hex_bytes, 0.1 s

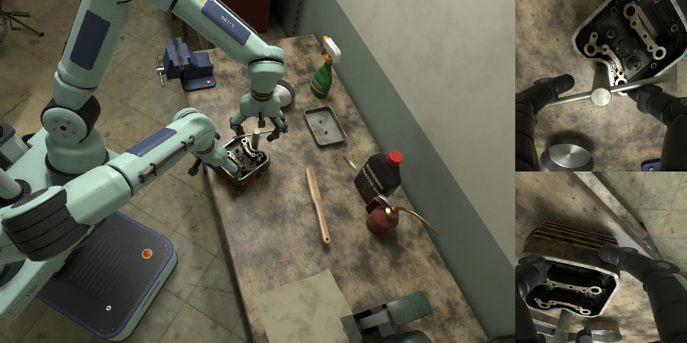R -44 916 550, 18 95 25, -84 1 54, 89, tips 0 -73 176, 15 6 175, -15 70 178. L 70 858 630, 0 100 0, -99 0 -11, 89, tips 0 44 176, 15 -43 178, -15 -94 177. Camera 988, 8 86 50, 100 -9 0

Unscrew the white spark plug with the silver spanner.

80080080081E7F38736CC8008008008008008008008008007F88068058018007726A1800800800800800800800800800
